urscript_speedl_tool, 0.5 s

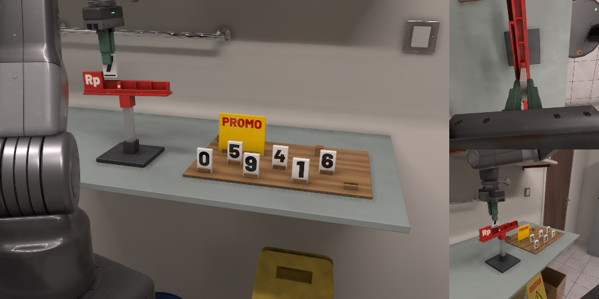R -276 172 1114, 5 100 -2, -26 0 -97, 9. Camera 419, 1 34 94, 100 -2 0

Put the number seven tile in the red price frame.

speedl(in_tool([0.001, 0.002, 0.004, 0.00, 0.00, 0.00]), a=5)
rq_move(254)
